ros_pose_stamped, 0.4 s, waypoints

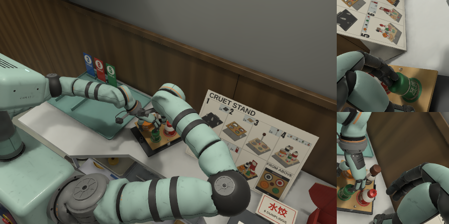R 440 -176 1094, 0 0 -100, 82 57 0, 32, tips 12 16 105, 17 61 105, 3 62 105. L 480 -69 903, 0 0 -100, -50 87 0, 43, tips 13 -11 104, 18 -67 105, 3 -67 105. Base. Camera -48 -516 1765, 56 37 -74, 55 -83 0
right_pose: {position: {x: 0.4405, y: -0.1763, z: 1.0937}, orientation: {x: -0.465, y: -0.885, z: -0.002, w: 0.000}}
right_gripper: {position: 0.0323}
right_thumb: {thumb_x: 0.0124, thumb_y: 0.0165, thumb_z: 0.1046}
right_index: {index_x: 0.0175, index_y: 0.0611, index_z: 0.1050}
right_middle: {middle_x: 0.0033, middle_y: 0.0617, middle_z: 0.1049}
left_pose: {position: {x: 0.4804, y: -0.0693, z: 0.9033}, orientation: {x: 0.256, y: -0.967, z: 0.002, w: 0.001}}
left_gripper: {position: 0.0434}
left_thumb: {thumb_x: 0.0132, thumb_y: -0.0110, thumb_z: 0.1045}
left_index: {index_x: 0.0180, index_y: -0.0669, index_z: 0.1051}
left_middle: {middle_x: 0.0034, middle_y: -0.0671, middle_z: 0.1051}
base: {forward: 0.0000, left: 0.0000, turn_left: 0.000}

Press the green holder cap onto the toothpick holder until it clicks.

right_pose: {position: {x: 0.4402, y: -0.1768, z: 1.0937}, orientation: {x: -0.466, y: -0.885, z: -0.003, w: 0.000}}
right_gripper: {position: 0.0325}
right_thumb: {thumb_x: 0.0123, thumb_y: 0.0166, thumb_z: 0.1046}
right_index: {index_x: 0.0174, index_y: 0.0611, index_z: 0.1050}
right_middle: {middle_x: 0.0033, middle_y: 0.0620, middle_z: 0.1048}
left_pose: {position: {x: 0.4801, y: -0.0698, z: 0.8933}, orientation: {x: 0.256, y: -0.967, z: 0.000, w: 0.002}}
left_thumb: {thumb_x: 0.0133, thumb_y: -0.0111, thumb_z: 0.1045}
left_index: {index_x: 0.0180, index_y: -0.0665, index_z: 0.1051}
left_middle: {middle_x: 0.0034, middle_y: -0.0667, middle_z: 0.1050}
